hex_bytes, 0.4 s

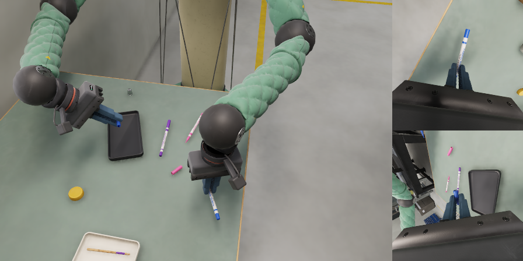R -209 571 585, 68 70 21, -67 71 -20, 9. L 35 633 414, -8 100 -2, -97 -8 -23, 7. Camera 702, 0 72 69, 100 0 0

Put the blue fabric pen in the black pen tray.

8017FE802800800800FFF5F0B5468954382579DFFF
